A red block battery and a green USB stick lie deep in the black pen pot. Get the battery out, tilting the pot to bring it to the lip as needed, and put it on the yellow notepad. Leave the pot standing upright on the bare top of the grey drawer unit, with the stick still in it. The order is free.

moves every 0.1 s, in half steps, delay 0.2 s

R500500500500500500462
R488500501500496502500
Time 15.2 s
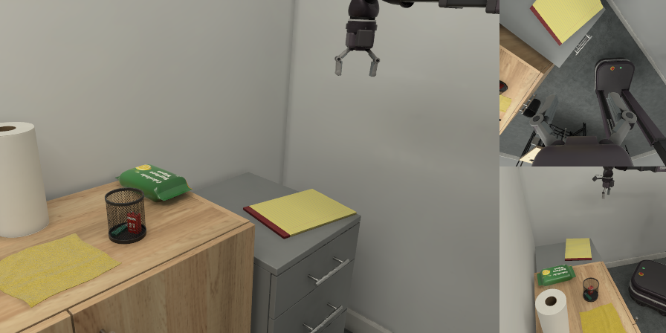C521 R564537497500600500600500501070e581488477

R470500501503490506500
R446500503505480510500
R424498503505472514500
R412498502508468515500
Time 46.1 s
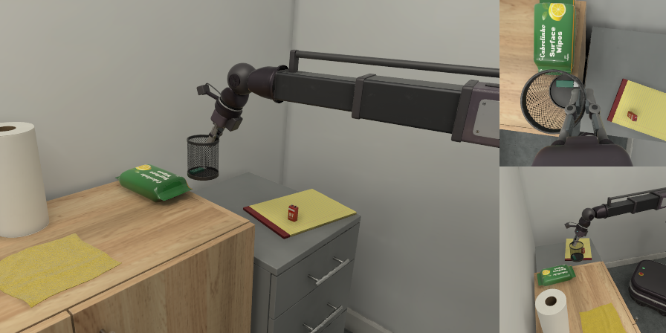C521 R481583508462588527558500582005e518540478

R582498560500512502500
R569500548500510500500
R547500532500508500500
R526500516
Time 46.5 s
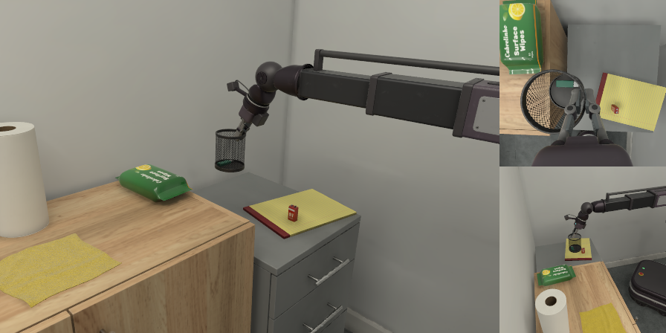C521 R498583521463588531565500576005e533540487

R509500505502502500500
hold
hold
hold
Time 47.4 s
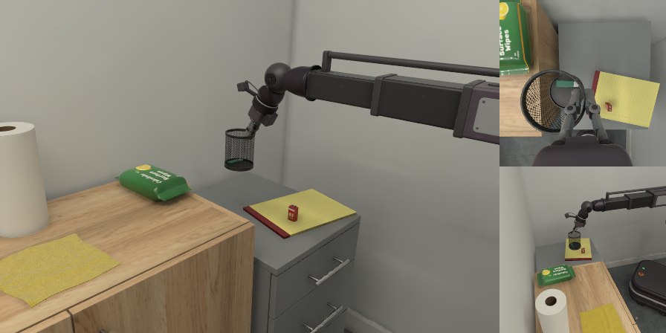C521 R503585524465588533568500574005e539542490

R500556500e496546504
R500558500e496544504
R500554500500500502500e498544502
R500554500e500544502
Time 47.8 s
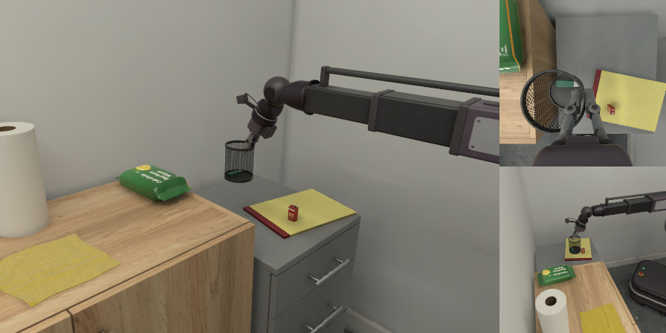C521 R503594524465588532568500574005e538551491

R500554500e500544500
R500556500e500544500
R502554498e500544500
R502552500e502544498
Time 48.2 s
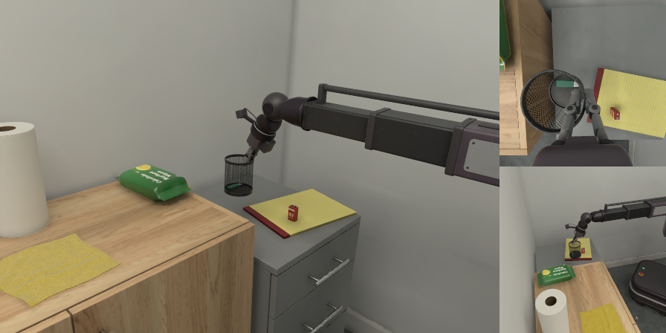C521 R503605524466589531568500574005e538563491

R500554500e500544500
R500556500e498544502
R500554500e500544500
R500554500e500544500
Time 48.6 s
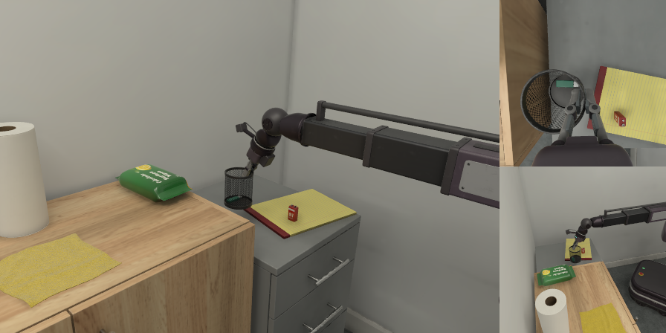C521 R503614524466589531568500574005e538571491

R500552500e500544500
R500552500e500544500
R500546500e502544498
R500538500e504540496
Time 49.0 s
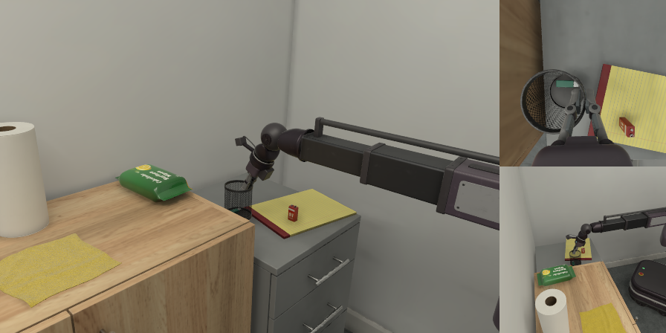C521 R503625524466588531568500574005e538583491

R502524500e504526498
hold
hold
hold
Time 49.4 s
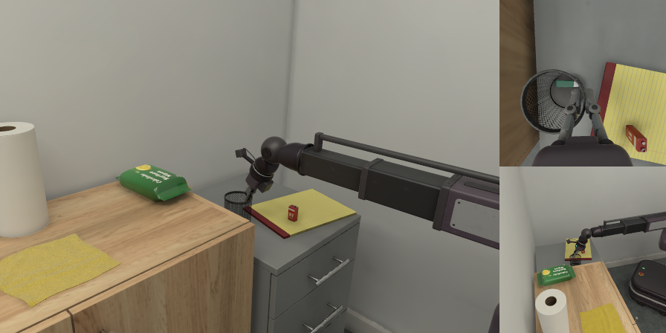C521 R503632524464588533568500574005e539589490

hold
R498502500500500500526
hold
hold
